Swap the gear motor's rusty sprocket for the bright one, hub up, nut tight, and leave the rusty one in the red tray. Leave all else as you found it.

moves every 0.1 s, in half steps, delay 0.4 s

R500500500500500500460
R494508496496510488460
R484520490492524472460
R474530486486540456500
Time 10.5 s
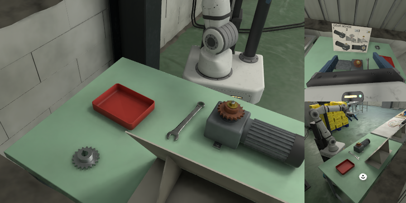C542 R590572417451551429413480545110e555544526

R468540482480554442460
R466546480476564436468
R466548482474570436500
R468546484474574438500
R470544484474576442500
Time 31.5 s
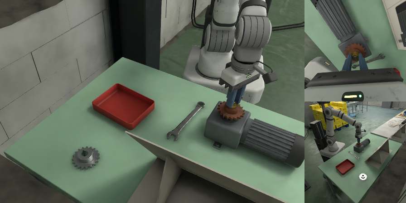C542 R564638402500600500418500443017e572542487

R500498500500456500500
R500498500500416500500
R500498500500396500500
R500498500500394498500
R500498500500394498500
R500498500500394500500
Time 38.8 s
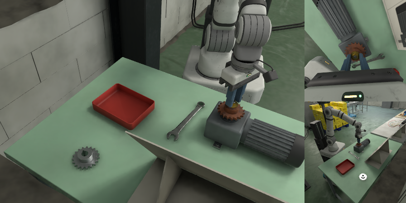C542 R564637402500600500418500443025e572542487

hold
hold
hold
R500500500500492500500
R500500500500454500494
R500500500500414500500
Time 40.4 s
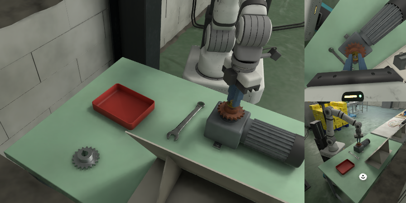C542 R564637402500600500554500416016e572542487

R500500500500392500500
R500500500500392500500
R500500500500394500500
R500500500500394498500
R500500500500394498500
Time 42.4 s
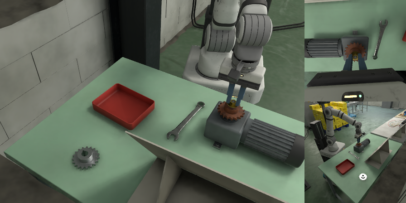C542 R564637402500600500410500543016e572542487

hold
hold
R500502500
hold
hold
R500502500500500500510
R500502500500500500509
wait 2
R500498500500524500500
R500496500500568500500
R500498500500598500500
R500498500500606500500
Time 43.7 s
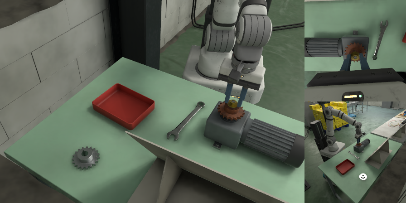C542 R564637402500600500409500542025e572542487

R500500500500606500500
R500500500500606500500
R500500500502606500500
R500500500502608500500
R500500500500608502500
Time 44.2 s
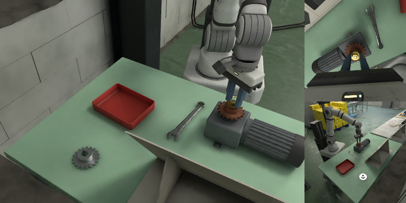C542 R564637402500600500452500588025e572542487

R500498500500606502500
R500498500500606500500
R500500500500606500500
R500500502500606500500
R500500500500608500500
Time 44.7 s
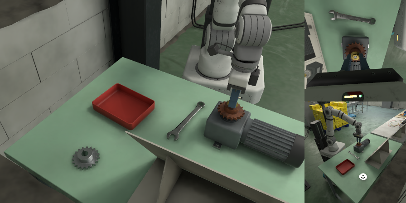C542 R564637402500600500549500587025e572542487

R500500500500608500500
R500500500500606500500
R500500500500606500500
R500500500500606500500
R500500500502606500500
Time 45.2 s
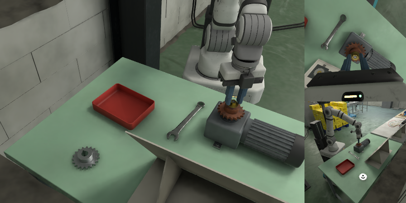C542 R564637402500600500600500506025e572542487

R500500500500608500500
R500500500500608500500
R500498502500606500500
R500500500500606500500
R500500500500606500500
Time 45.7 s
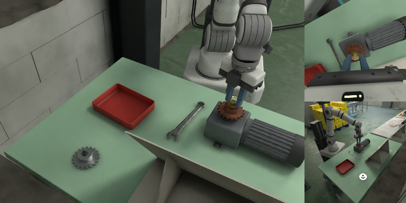C542 R564637402500600500558500419025e572542487

R500502500500606500500
R500502500500608502500
R500500500500584502500
R500500500500540500500
hold
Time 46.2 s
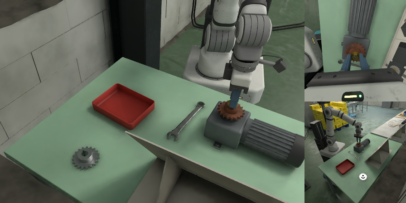C542 R564637402500600500463500407025e572542487

hold
hold
R500498500500500500487
hold
hold
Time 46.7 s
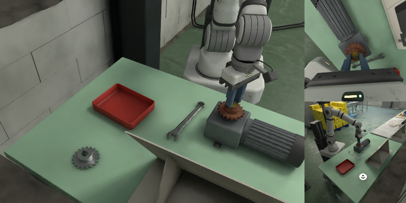C542 R564637402500600500418500443025e572542487

hold
R500500500
hold
R500500500500474500494
R500500500500432500500
R500500500500402500500
R500500500500394500500
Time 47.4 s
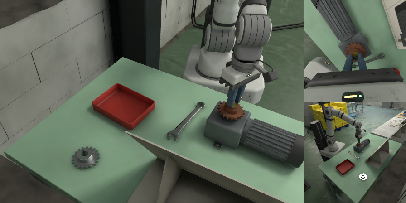C542 R564637402500600500418500443016e572542487

R500500500500392500500
R500500500500392498500
R500500500500392498500
R500500500500392500500
R500500500500392500500
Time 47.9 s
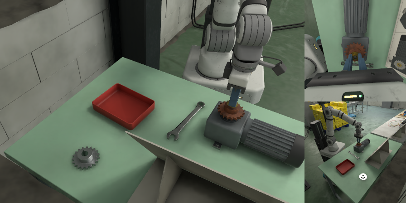C542 R564637402500600500467500405016e572542487

R500500500500392500500
R500500500500392500500
R500498500500392500500
R500498500500392500500
R500498500500392498500
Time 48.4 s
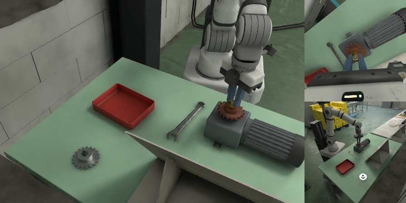C542 R564637402500600500563500423016e572542487

R500498500500392498500
R500498500500392500500
R500498500500392500500
R500498500500392500500
R500498500500392500500
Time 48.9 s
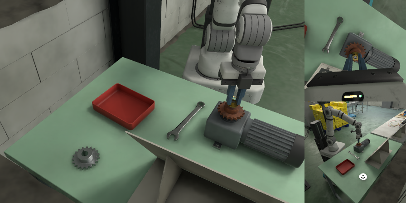C542 R564637402500600500599500513016e572542487

R500498500500392498500
R500498500500392498500
R500498500500392498500
R500498500498392500500
R500500500498394500500
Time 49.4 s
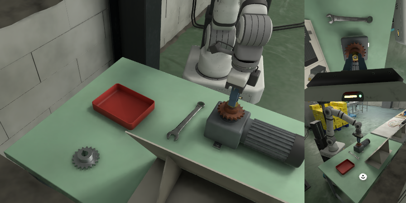C542 R564637402500600500541500591016e572542487

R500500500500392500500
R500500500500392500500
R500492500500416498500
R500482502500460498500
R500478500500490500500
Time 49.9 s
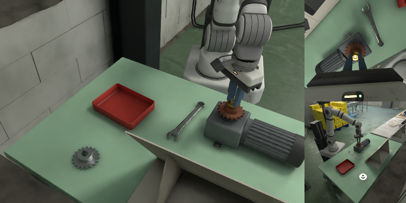C542 R564636402500600500436500577016e572542487

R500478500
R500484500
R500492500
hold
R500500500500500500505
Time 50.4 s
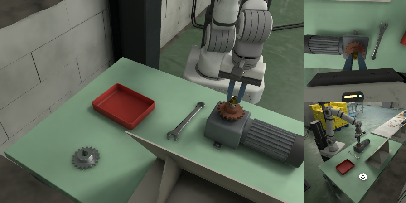C542 R564633402500600500407500538016e572541489

R500500500500500500504
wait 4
R474498508500510500500
R444498516500520500500
R418498524500528500500
R402498528500532500500
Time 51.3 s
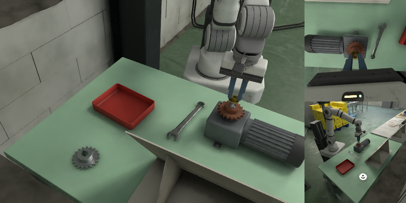C542 R564631402500600500407500538016e572541489

R396496530500534502500
R394498530500536502500
R396510530500536502500
R400528528502536502500
R416554524502536502500
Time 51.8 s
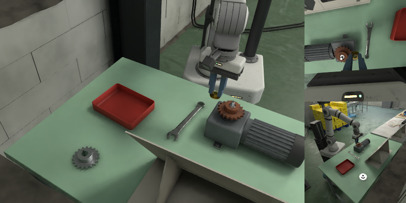C542 R548631407501600500417501555016e570541491

R436578518500536502500
R464596510500536502500
R486604504500536502500
R498596500500532502500
R500580500500526500500
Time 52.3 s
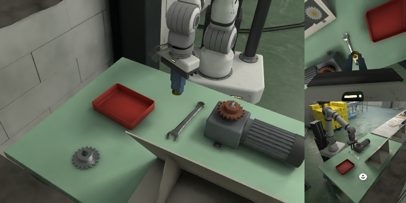C542 R520639415501600500443500582016e562543487

R500556500500516500500
R500534500500508500500
R502522502
R502516502
R500508500
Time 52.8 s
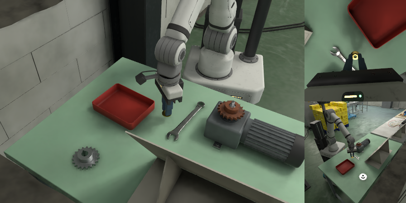C542 R516662416500600500467500594016e556546477

hold
hold
R500500500
hold
hold
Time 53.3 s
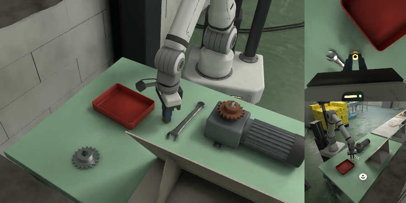C542 R516668416500600500470500595016e554547474

hold
R500500500500500500510
R500500500500500500509
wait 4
R500490500500500500540
R500468498500498502500
R498444498498492506500
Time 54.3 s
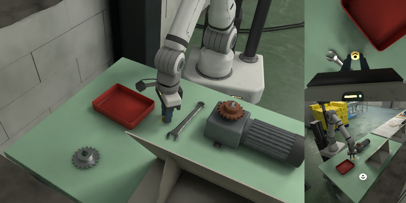C542 R516668416500600500470500595025e554547474

R496424500494484512500
R496410498492478518500
R500404496492476520500
R510408494490474520500
R530418488488474520500
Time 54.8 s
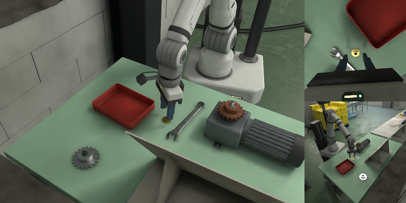C542 R516660416497600499466500594051e556546478

R552434484488474518500
R572458478488474518500
R584482474488474516500
R590496472486474516500
R590502474484474514500
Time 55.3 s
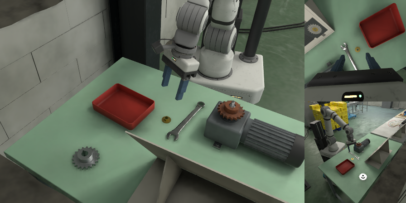C542 R520635414480597486445500583065e569541496

R590504474482474514500
R590506474484474512500
R584506476484476510500
R572506480486480508500
R552504484490486506500
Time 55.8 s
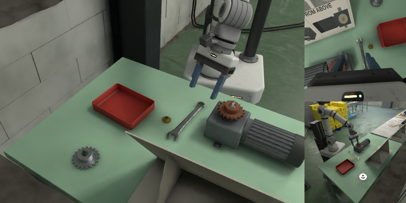C542 R546632406470589466425499566065e574540509

R532504488494490502500
R514502494
hold
R500500500500500500500
hold
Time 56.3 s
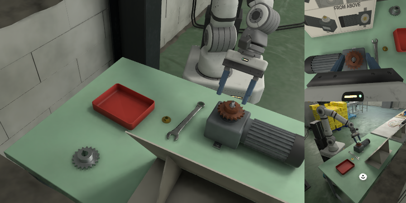C542 R563633401470582452415500553065e573540511

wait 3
R500518500500500500493
R500536500
R500540500
R500534500
R500522500
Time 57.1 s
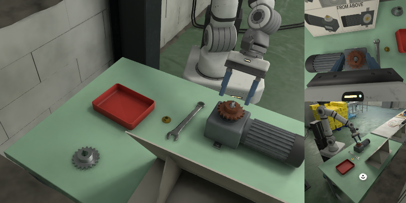C542 R563633401470582451415500552065e573540511

hold
hold
R500498500500500500460
R500498500500500500460
R500500500500500500460
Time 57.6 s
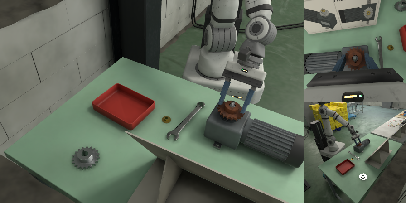C542 R563642401470582451415500552058e574540505

R500500500500500500460
R500500500500500500460
R500500500500500500490
R500500500500500500490
R500500500500500500490
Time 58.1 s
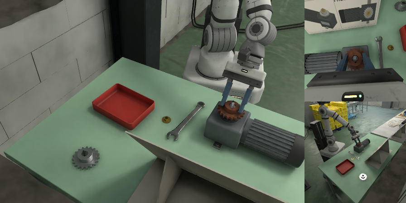C542 R563642401470582451415500552043e574540505

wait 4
R500478500
R500456500
R500444502
R496444502498502500500
R474448508498510500500
R444458516500518500500
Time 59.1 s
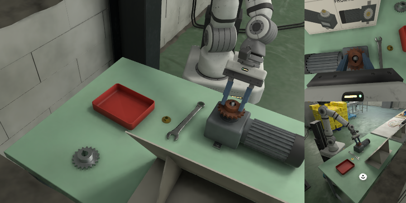C542 R563639401470582452415500552043e574540506

R416476524500522500500
R400490530500524502500
R394496534500524502500
R392498534500524502500
R392500534500524502500
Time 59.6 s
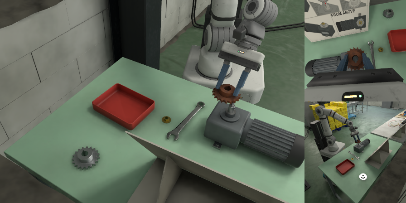C542 R555626403466582454420500560043e573540515

R392498534500524500500
R392498534500524500500
R390498534500526502500
R392498534500526502500
R392500532500524502500
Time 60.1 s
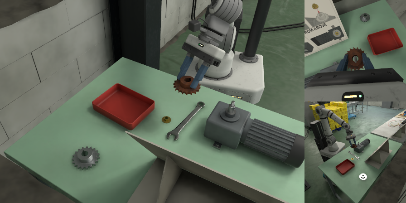C542 R526626412457582463435500576043e577541516

R394512532500524502500
R400528532500524502500
R414552530500524502500
R430574524500524502500
R454588516500524502500
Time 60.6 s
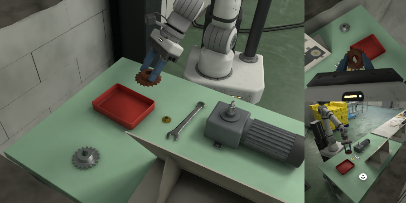C542 R494627422449582475455500590043e573540505

R476590510500522500500
R492572506500516500500
R498550502500510500500
R502526500500506500500
hold
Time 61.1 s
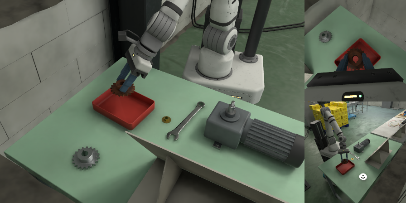C542 R477647428444582486476500597043e560542490

hold
hold
R502522502
R502546502
R502548500
R502534500
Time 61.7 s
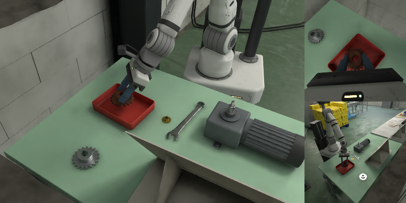C542 R477654428444582489481500598043e556544486

R502522502
R500516502
hold
R502502500
hold
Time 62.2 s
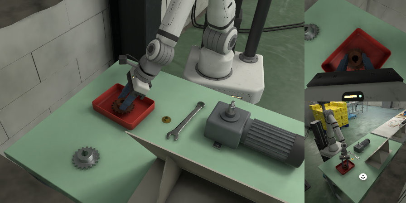C542 R477665429444582489481500598043e551546480

hold
R500498500
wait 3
R500500500500500500513
hold
hold
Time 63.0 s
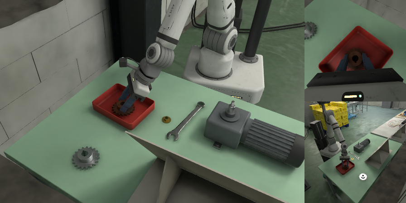C542 R477666429444582489481500598043e550547479

hold
R500490500
R500468500
R500444500500498496500
R502428500502498488500
R500424492504498484500
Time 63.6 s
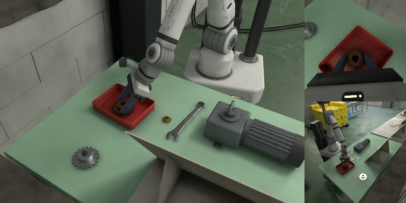C542 R477666429444582489481500598056e550546480

R488436466504496480500
R474456436504494478500
R464480416506494478500
R462496408506494478500
R462502408504494480500
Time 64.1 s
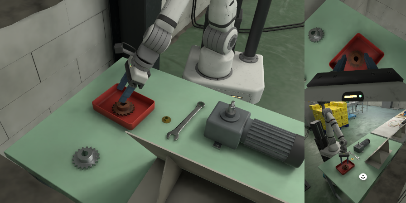C542 R477649427451587490480500598056e556543487

R460502408504496480500
R460500408506496480500
R460504408506494480500
R460510410504494480500
R462518414504496480500
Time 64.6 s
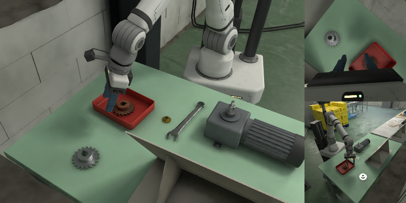C542 R467645404471595492475500597056e540553469

R470542432504496480500
R482564456504496482500
R492562480504498488500
R498546494502498492500
R500524500
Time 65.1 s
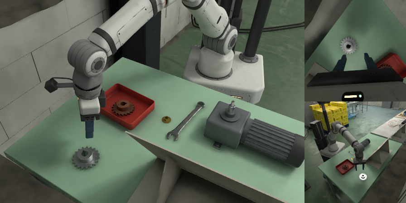C542 R457647382488599497471500596056e525571452

R500508502500500498500
hold
hold
hold
hold
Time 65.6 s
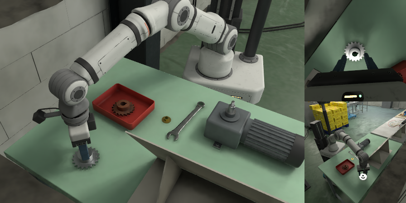C542 R455661376500600500468500595056e517585444

hold
R500502500
R500506498
R500510498
R500510498
R500510500
R500510500
R500510500
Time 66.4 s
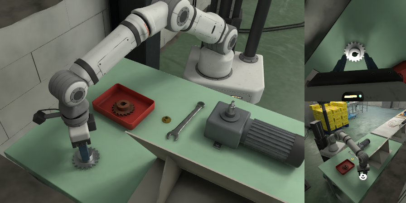C542 R455661376500600500469500595056e517586444

R500510500
R500510500
R500512500
R500512500
R500510500
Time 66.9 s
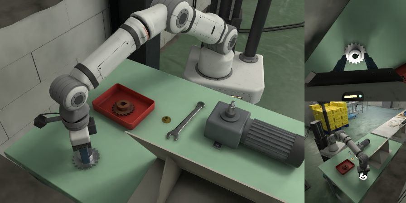C542 R455664376500600500469500595056e516587443

R500510500
R500512500
R500512500
R500500500
hold
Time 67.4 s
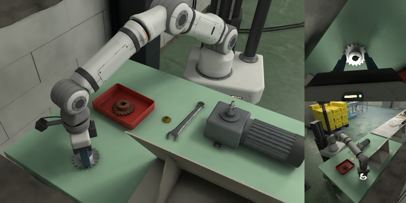C542 R455667376500600500469500595056e516588443

hold
hold
hold
hold
R500498500500500500491
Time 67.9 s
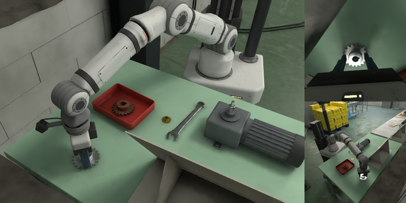C542 R455668376500600500469500595056e516588442

R500498500500500500460
R500498500500500500460
R500498500500500500460
R500500500500500500460
R500500500500500500490
R500500500500500500490
R500500500500500500490
hold
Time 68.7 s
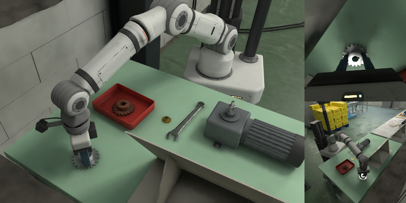C542 R455668376500600500469500595044e516588442

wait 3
R500472500500502500500
R500442500500506500500
R500412502500514500500
R500396502500520500500
R504390502500522500500
R512394504500524500500
R534406512500524500500
R556420520500522500500
